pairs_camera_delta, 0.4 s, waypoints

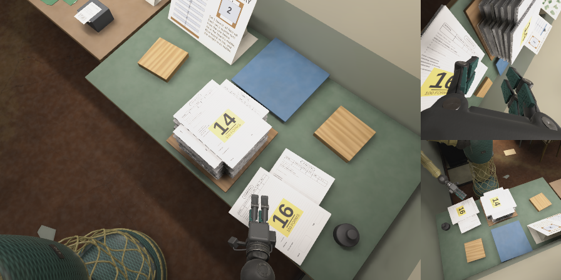R 152 214 941, 14 -59 79, 1 -80 -60, 60. Base. Camera 1160, -7 -35 -93

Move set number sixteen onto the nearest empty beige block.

position x=-12 y=+101 z=+24 rotation rx=+1.7 ry=+9.9 rz=+26.6 | base forward=+0 left=+0 turn_left=+0.0
